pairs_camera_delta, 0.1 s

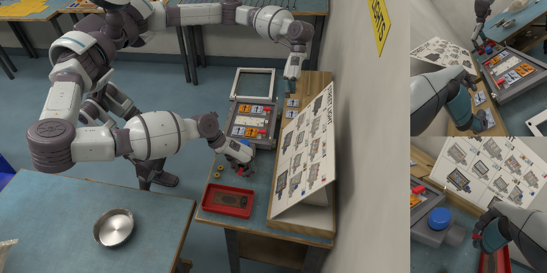R 134 125 1111, 12 69 71, 93 18 -33, 8, tips 22 43 153, 34 72 155, 9 72 154. L 369 -198 1305, 11 72 69, 27 -69 67, 35, tips 23 -20 140, 23 -96 141, 9 -55 93. Base. Camera 1769, -12 -69 -71

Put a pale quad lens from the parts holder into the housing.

R: position x=+0 y=+0 z=+0 rotation rx=+0.0 ry=+0.0 rz=+0.0 grip=-8 thumb thumb_x=+4 thumb_y=+25 thumb_z=-10 index index_x=-3 index_y=-16 index_z=-6 middle middle_x=-1 middle_y=-11 middle_z=-5 | L: position x=+32 y=+5 z=+25 rotation rx=+0.6 ry=+0.2 rz=-0.4 grip=+1 thumb thumb_x=+0 thumb_y=+0 thumb_z=-1 index index_x=+0 index_y=+1 index_z=+0 middle middle_x=+0 middle_y=+0 middle_z=+0 | base forward=+0 left=+0 turn_left=+0.0
